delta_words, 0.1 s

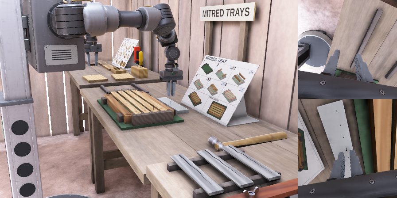R 113 357 1435, -1 100 0, -93 -1 -37, 13. L -340 247 1735, 0 100 0, 88 0 48, 35. Base. Camera 434, 0 26 97, 100 0 0

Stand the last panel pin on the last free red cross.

R right 1 down 8 tipaway 0 L near 1 B500500500
